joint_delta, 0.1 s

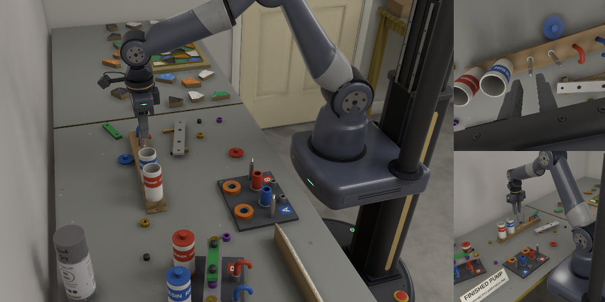R joints 9 43 68 0 70 -8, 584 -82 139, 0 0 -100, -1 -100 0, 22. Torso joints 420. Base. Camera 702 975 808, -25 -78 -57, -96 30 2

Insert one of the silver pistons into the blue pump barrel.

R503507488500507492500 B500500500
